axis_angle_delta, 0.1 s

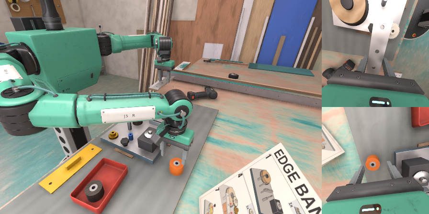R 744 -129 888, -1 0 -100, -100 0 1, 68. L 474 320 967, 0 0 -100, -100 0 0, 43. Base. Camera 891 -487 1317, -41 75 -51, 88 48 -1

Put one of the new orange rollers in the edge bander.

right position: 0.9 0.8 -0.7; rotation: 0.30 -0.83 -0.48 0.8
left position: 0.0 0.0 0.1; gripper: 3.3
